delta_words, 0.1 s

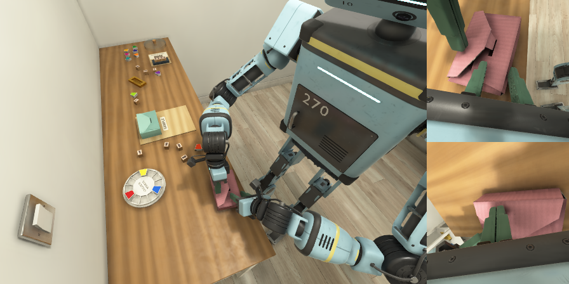R 18 705 325, 7 93 -36, -22 37 90, 0. L 94 722 309, -43 67 61, 90 30 30, 36. Base. Camera 1573, 0 79 62, 100 0 0

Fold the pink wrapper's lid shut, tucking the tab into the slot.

R left 3 down 2 near 1 tipaway 0 open 5 L down 1 tipaway 0 close 1 B500500500
